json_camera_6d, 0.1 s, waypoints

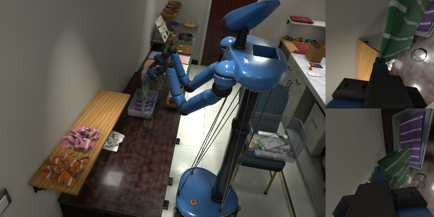R -96 -329 1967, -74 49 45, 66 67 35, 3. L -129 -185 1752, -74 49 46, 66 67 35, 3. Base. Camera 1247, 7 -82 -57
{"right": {"position": [-0.096, -0.329, 1.967], "rotation": [0.128, -0.558, 0.820, 0.657, 0.667, 0.352], "gripper": 0.003}, "left": {"position": [-0.129, -0.185, 1.752], "rotation": [0.131, -0.559, 0.819, 0.659, 0.666, 0.349], "gripper": 0.003}, "base": [0.000, 0.000, 0.000]}

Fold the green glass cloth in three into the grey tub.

{"right": {"position": [-0.097, -0.327, 1.964], "rotation": [0.126, -0.559, 0.820, 0.665, 0.660, 0.349], "gripper": 0.005}, "left": {"position": [-0.130, -0.183, 1.749], "rotation": [0.129, -0.564, 0.816, 0.667, 0.658, 0.350], "gripper": 0.005}, "base": [0.014, -0.060, -0.017]}
